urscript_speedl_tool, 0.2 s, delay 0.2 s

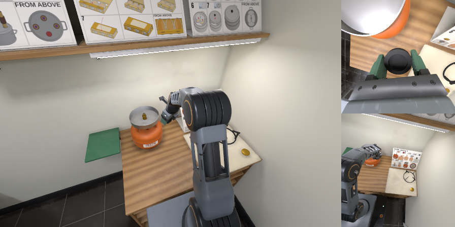R -20 552 576, -25 94 22, 66 0 75, 57. Base. Camera 842, 0 66 75, 100 0 0

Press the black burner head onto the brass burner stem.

speedl(in_tool([0.219, -0.076, -0.009, -0.07, -0.03, 0.18]), a=5)
rq_move(131)
set_base([0.000, 0.000, 0.00])
